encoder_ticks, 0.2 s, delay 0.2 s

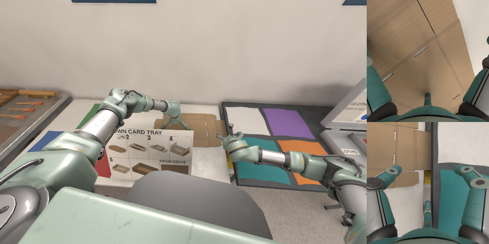R joints 57 38 -95 117 41 -99 -132, 518 -162 897, 68 -5 -73, -23 -96 -15, 116, tips 0 -66 147, 57 33 147, -57 33 146. L joints 77 18 -122 61 85 -49 -98, 649 182 816, 35 4 -94, 93 13 35, 142, tips 0 109 127, 97 -56 127, -94 -55 129. Torso joints 474. Base. Head 12 50. Camera 101 16 1505, 63 13 -77, 21 -98 0
2702,2477,968,3383,2519,927,542,116,0,-66,147,57,33,147,-57,33,146,2926,2257,662,2747,3010,1492,934,142,0,109,127,97,-56,127,-94,-55,129,474,0,0,2048,2183,2617

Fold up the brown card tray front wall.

2703,2477,968,3382,2519,929,541,116,0,-67,147,58,33,147,-58,33,146,2917,2230,657,2733,2991,1486,964,142,0,110,127,95,-56,129,-95,-56,128,474,0,0,2048,2182,2617
